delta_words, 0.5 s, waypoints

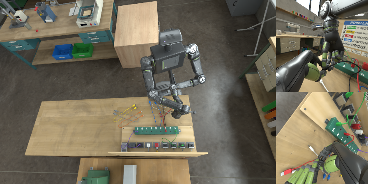R 156 1397 454, -20 71 68, -31 61 -73, 10, tips 15 34 125, 23 60 125, 6 59 126, -10 40 66, -21 39 59. L 163 1403 469, -29 57 -77, -77 33 54, 0, tips 15 -35 124, 16 -55 125, 7 -45 63, -10 -43 56, -22 -42 51. Base. Camera 1492, -13 89 44, 99 15 0

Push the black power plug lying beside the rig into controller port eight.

R right 0 close 10t501509499i500495500m500496499r500500500l500500500 L right 0t502487496i502512495m500500500r500501500l501501500 B500500500
